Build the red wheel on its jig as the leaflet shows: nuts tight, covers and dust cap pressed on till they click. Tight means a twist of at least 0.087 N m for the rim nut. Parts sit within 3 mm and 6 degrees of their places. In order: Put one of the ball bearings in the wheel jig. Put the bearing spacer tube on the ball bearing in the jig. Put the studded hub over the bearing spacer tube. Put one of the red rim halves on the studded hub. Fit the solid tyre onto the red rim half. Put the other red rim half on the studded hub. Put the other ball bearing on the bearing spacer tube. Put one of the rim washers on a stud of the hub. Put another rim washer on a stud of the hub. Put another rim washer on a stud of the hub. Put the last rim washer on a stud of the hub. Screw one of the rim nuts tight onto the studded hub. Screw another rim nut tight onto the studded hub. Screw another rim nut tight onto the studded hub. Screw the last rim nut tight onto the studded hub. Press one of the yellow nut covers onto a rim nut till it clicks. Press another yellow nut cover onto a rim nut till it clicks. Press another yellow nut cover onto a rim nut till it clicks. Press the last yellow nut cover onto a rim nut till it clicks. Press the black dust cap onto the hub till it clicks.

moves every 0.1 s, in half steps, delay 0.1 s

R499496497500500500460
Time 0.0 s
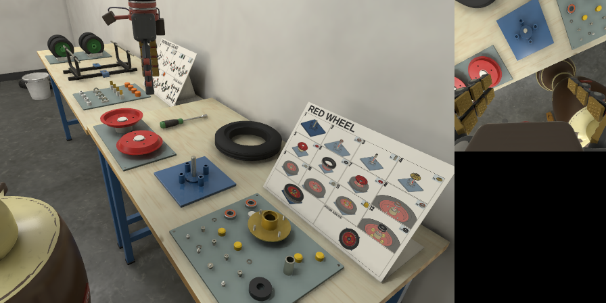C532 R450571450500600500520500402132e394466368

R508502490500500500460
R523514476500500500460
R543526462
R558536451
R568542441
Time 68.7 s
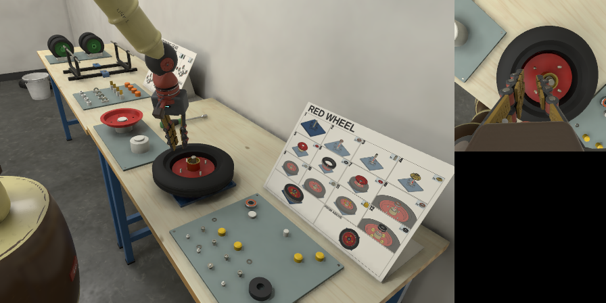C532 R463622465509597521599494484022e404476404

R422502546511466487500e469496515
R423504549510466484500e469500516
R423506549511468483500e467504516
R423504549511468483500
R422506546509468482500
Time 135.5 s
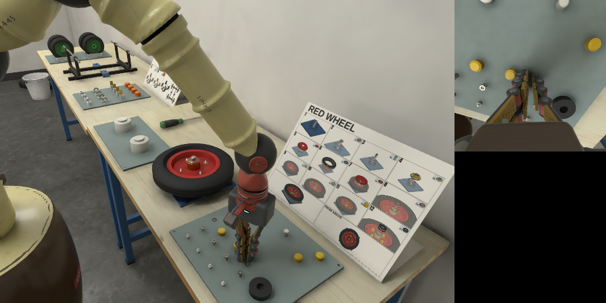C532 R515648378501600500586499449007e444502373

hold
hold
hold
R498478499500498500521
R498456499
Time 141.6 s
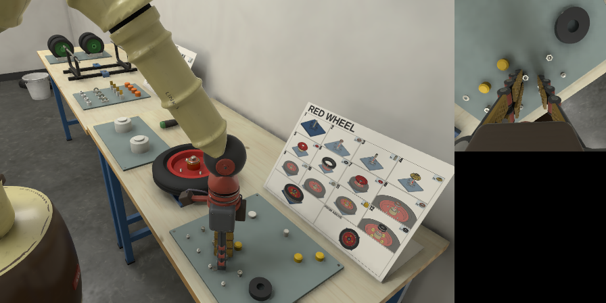C532 R501648375501600500492500400028e436496372

hold
R498494499
R496492499
R496488501
R496488501
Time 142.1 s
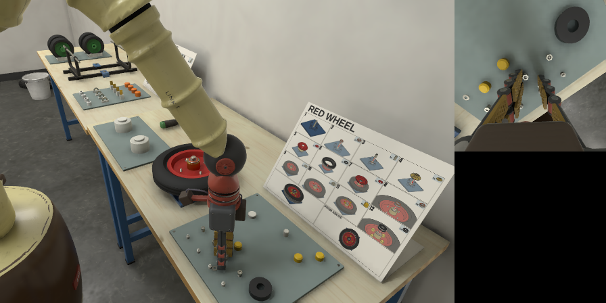C532 R501648375501600500492500400028e436496372

R494488500
R492490499
R492492499
R491494501
R491496501
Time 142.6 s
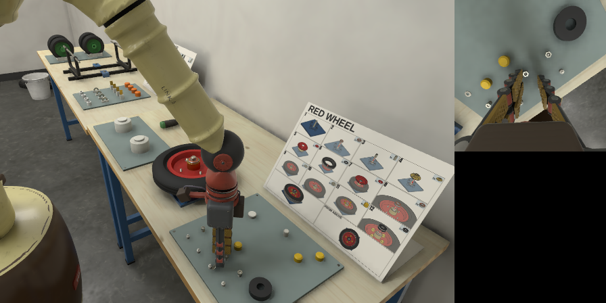C532 R500646375501600500492500400028e434494372

R489498500
hold
R494498500
R496494499
R496494499
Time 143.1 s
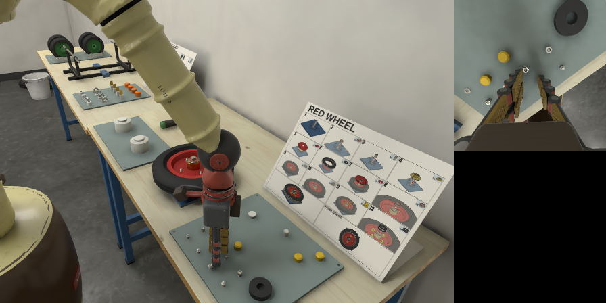C532 R498646375500600500492500400028e433494372

R498490499
R495486496500500500492
R483486481
R472490466
R476494472
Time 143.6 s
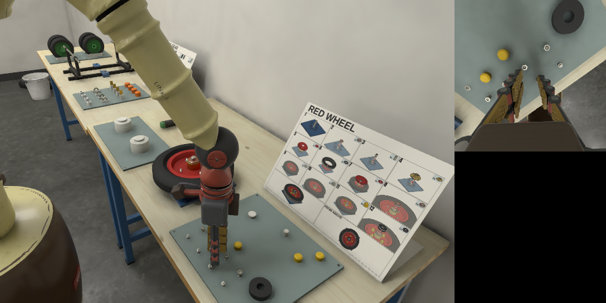C532 R496644374501600500492500400028e431492371

R490496488
hold
hold
hold
hold
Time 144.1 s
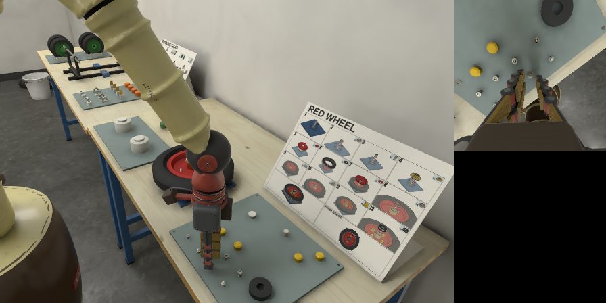C532 R494644371500600500492500400020e429491370

hold
hold
R501500498500506500500
R501504498500510500500
R500510500500508500500
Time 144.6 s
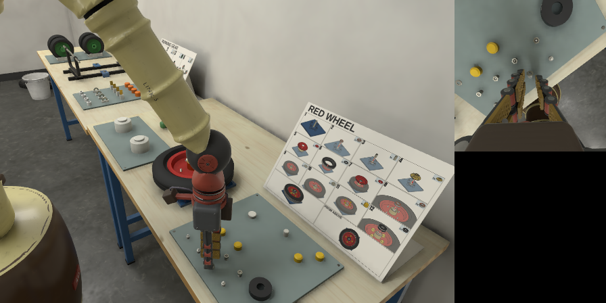C532 R494644371500600500490500400020e430491370

R500512500
R498512499
R498512499
hold
R498500499
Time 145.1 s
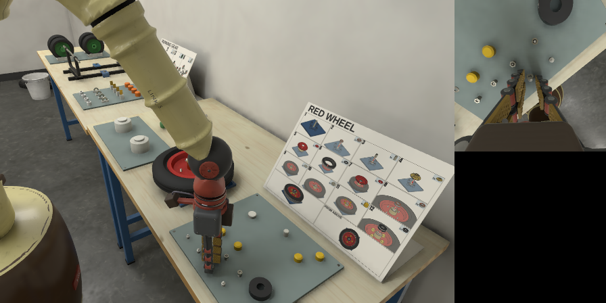C532 R494648371500600500487500401020e432494370

hold
R498498499501500498490
R498498499
R498498499500500500500
hold
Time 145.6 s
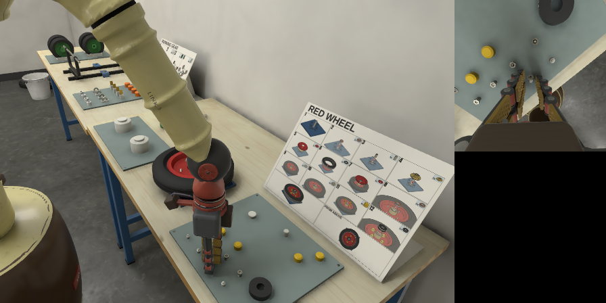C532 R494648371501600500487500401020e432494370

hold
R498496499
hold
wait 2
R498488499
R498480499
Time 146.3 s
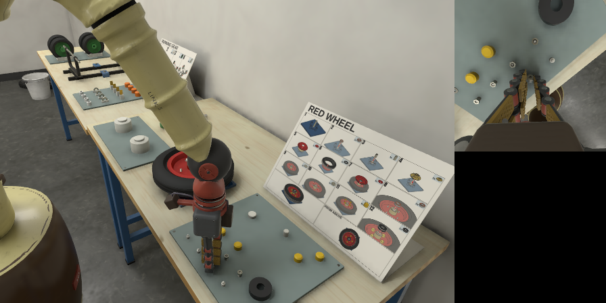C532 R494648371501600500487500401013e432494370

R498476499
R494480500
R485486499
R478494501
R478502501
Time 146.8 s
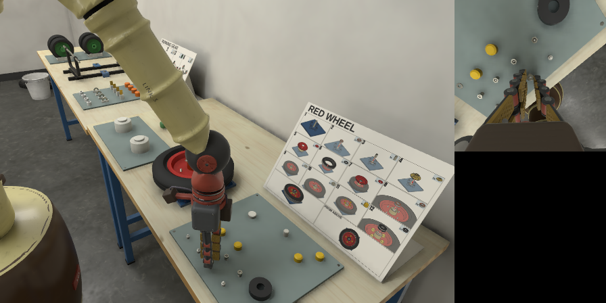C532 R493644371501600500487500401013e429491370

R487506502
R493510502
R496510501
R501506498
R503500497
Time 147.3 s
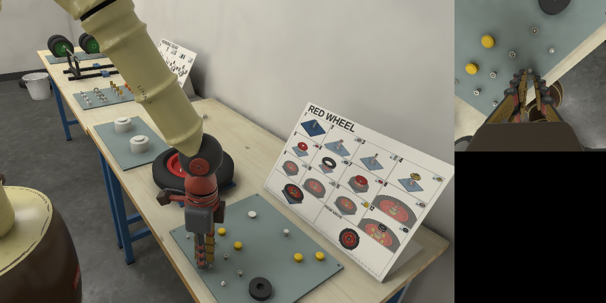C532 R490646371501600500487500401013e429491370

R505496498
R507496498
R509498499
R510500497
R510500497
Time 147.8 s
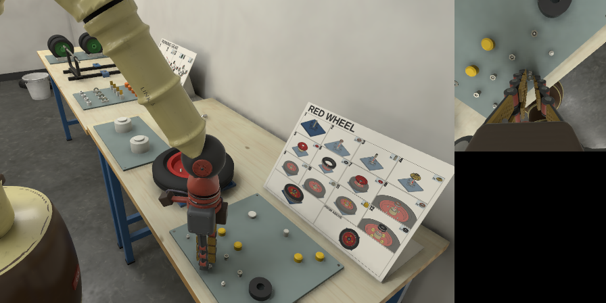C532 R491646371500600500487500401013e430492370

R507502498
R504502499
R503502499
R503502499
R503502499
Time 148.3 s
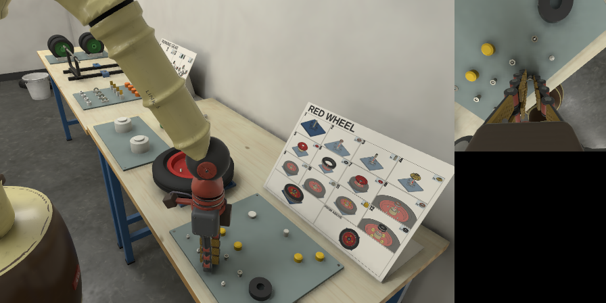C532 R493647371500600500487500401012e432493370

hold
hold
hold
R498498499500500500508
hold
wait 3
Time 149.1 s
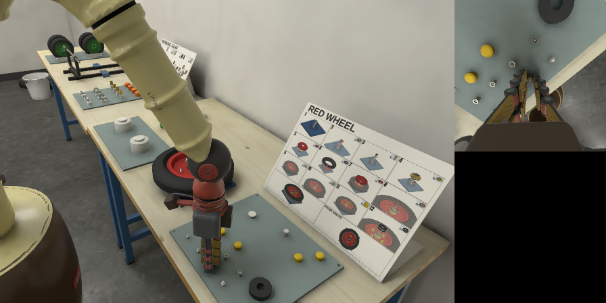C532 R494648371500600500487500401012e432494370

hold
hold
hold
R498490499
R498482499
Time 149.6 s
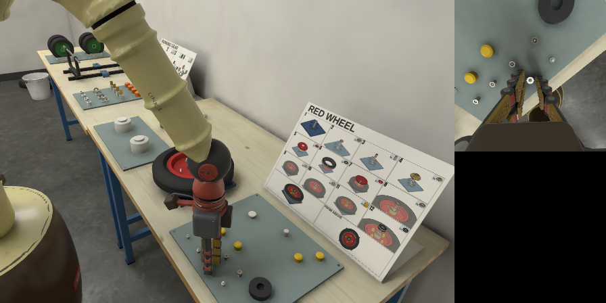C532 R494648371500600500487500401020e432494370

R498476499
R498476499
R498482499
R498490499
hold
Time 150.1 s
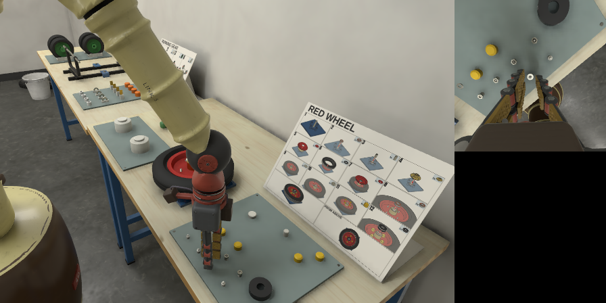C532 R494643371501600500487500401020e429491370

hold
hold
R498494499500512500500
R499492497500522500500
R499494497501530498500
R498496499500536500500
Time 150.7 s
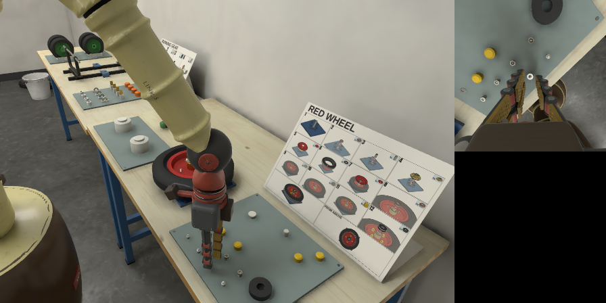C532 R494643370500600500476500403020e429491370

R498498499500538500500
R498498499500538500500
R499498497500538500500
R499496497500536500500
R499498497500536500500
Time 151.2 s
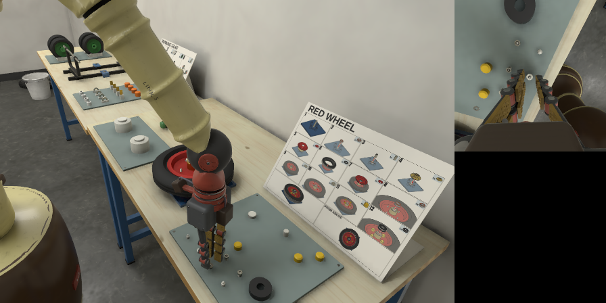C532 R494643370500600500444500417020e429491369

R498498499500534500500
R498498499500522500500
hold
hold
hold
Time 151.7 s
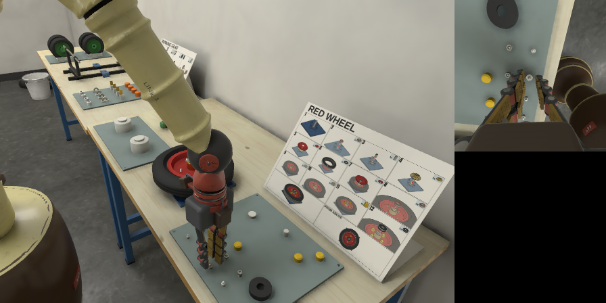C532 R494643370500600500429500429020e429491369

hold
R498504499
R498512499
R498520499
R500520500
R498512499
hold
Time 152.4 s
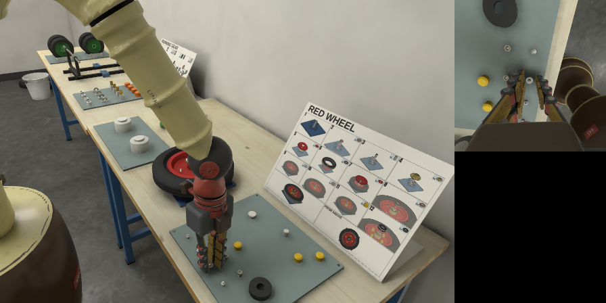C532 R494647370500600500429500429020e432494369

hold
R498496499501500498489
hold
hold
hold
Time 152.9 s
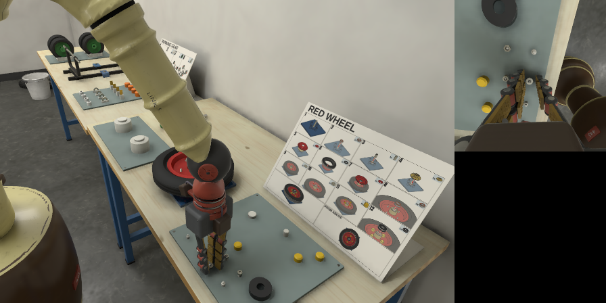C532 R494648370501600500429501429020e432494369

hold
hold
hold
hold
hold
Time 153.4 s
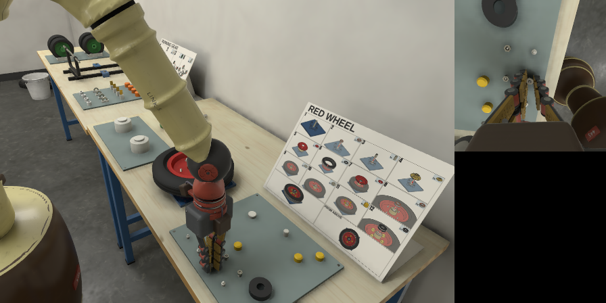C532 R494648370501600500429501429011e432494369

hold
R496496499
hold
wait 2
R498474499
R496452505
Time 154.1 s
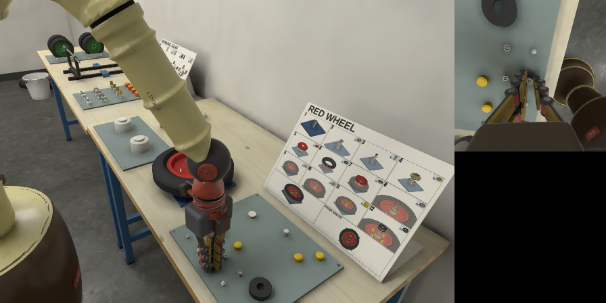C532 R494648370501600500429501429011e432494369

R490438522500502500500
R482442545
R476456568500504500500
R471468587500506500500
R468474597499508502500
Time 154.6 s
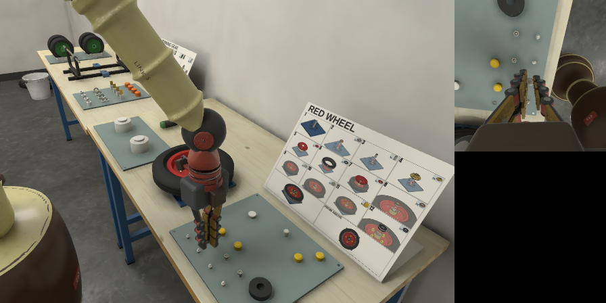C532 R491635379501600500428501430011e422487373

R466474596502508501500
R466476596502506501500
R466476596502506501500
R466476596502506501500
R466476596502506501500
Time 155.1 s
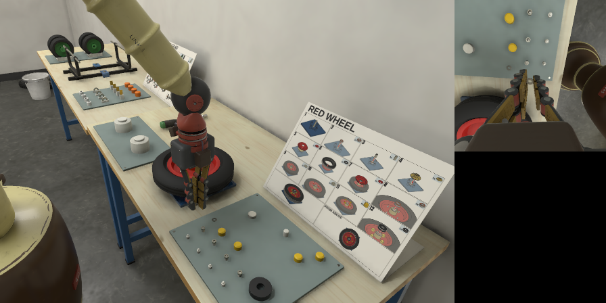C532 R482629405501600499424500435011e414483384

R468476597502506501500
R468478597504508501500
R468482597504508501500
R466488596502506501500
R467492592502506501500
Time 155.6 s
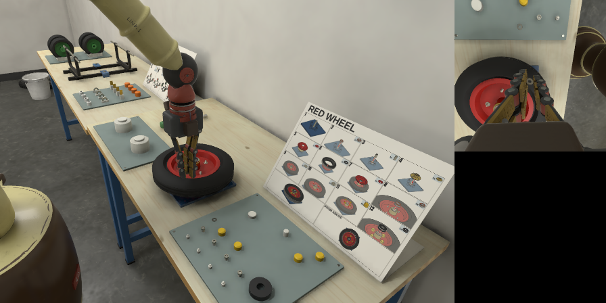C532 R473624431501600499420500440011e408482393

R472498584502508501500
R477516564
R485534543
R491542520
R498538506
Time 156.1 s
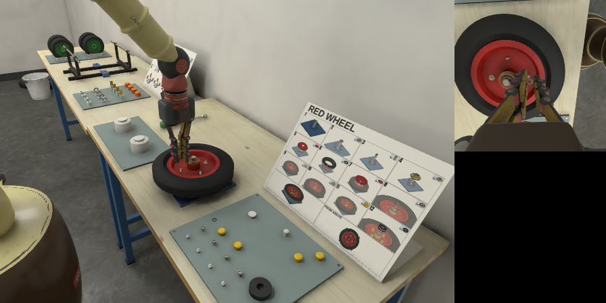C532 R467627451501600499417500444011e408485403

R498522499
hold
hold
hold
R498504499
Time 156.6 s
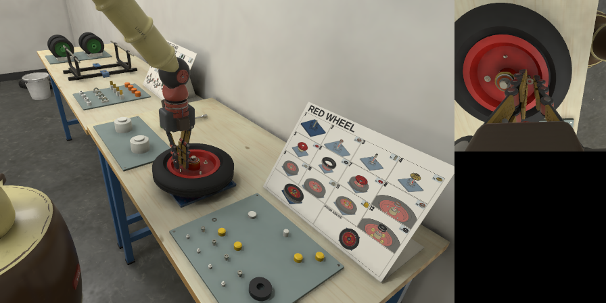C532 R466633452501600500417500444011e410488406

R500510500
R500512500
R499508497
R497506497
R497506497
